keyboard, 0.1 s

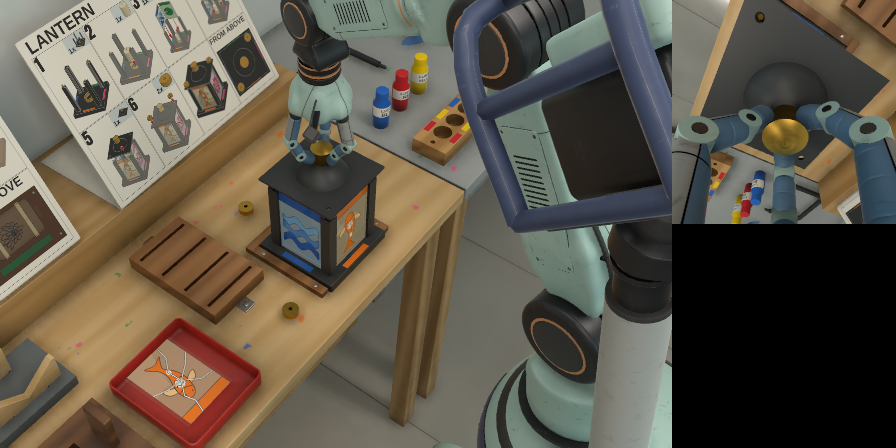R -17 885 939, 1 100 1, -80 1 60, 21, tips 0 -18 146, 16 10 146, -16 10 147. Base. Camera 1099, 0 74 67, 100 0 0

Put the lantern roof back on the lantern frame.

> f1 x14
